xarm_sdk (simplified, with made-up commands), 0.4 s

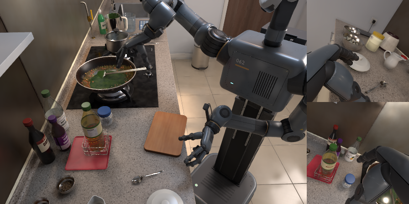R 434 -370 372, 18 8 -98, 59 -81 4, 96, tips 17 -13 122, 29 106 123, 6 107 125, -13 40 67. L 448 -75 104, 69 -56 -47, -63 -78 0, 96, tips 17 13 122, 29 -106 123, 6 -107 125, -13 -40 67. Camera 921 205 835, -54 -52 -66, -69 73 -1
right.set_servo_cartesian([434.1, -370.1, 371.9, 177.7, -11.0, 36.3])
right.set_gripper_position(850)
right.move_thumb(16.8, -13.0, 121.8)
right.move_index(29.1, 106.0, 123.5)
right.move_middle(5.6, 107.0, 124.6)
right.move_ring(-13.1, 40.2, 66.6)
left.set_servo_cartesian([447.9, -75.4, 104.3, -179.4, -62.2, -39.6])
left.set_gripper_position(850)
left.move_thumb(16.9, 12.9, 121.9)
left.move_index(29.1, -106.0, 123.5)
left.move_middle(5.6, -107.0, 124.6)
left.move_ring(-13.1, -40.3, 66.8)

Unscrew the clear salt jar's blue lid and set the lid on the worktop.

right.set_servo_cartesian([414.4, -394.9, 360.1, 178.9, -3.6, 46.5])
right.move_thumb(16.8, -12.7, 121.9)
right.move_ring(-13.0, 40.1, 66.3)
left.set_servo_cartesian([447.8, -75.3, 104.6, -179.4, -62.2, -39.6])
left.move_thumb(16.8, 12.6, 122.0)
left.move_middle(5.6, -106.9, 124.6)
left.move_ring(-12.9, -40.3, 66.7)
